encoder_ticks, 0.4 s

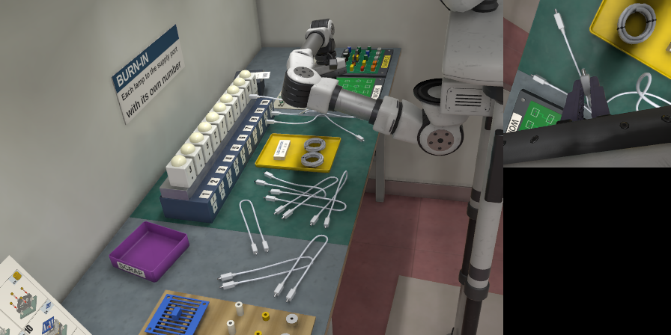R joints -6 106 87 96 66 98 -44, 589 -329 119, -12 13 -98, 74 67 -1, 11. Torso joints 561. Base. Camera 209 1192 926, 35 -75 -56, -93 -34 -13
1977,3256,3040,3145,2804,3164,1552,11,561,0,0,2048

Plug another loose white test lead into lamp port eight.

1996,3258,3018,3044,2872,3246,1983,0,561,0,0,2048
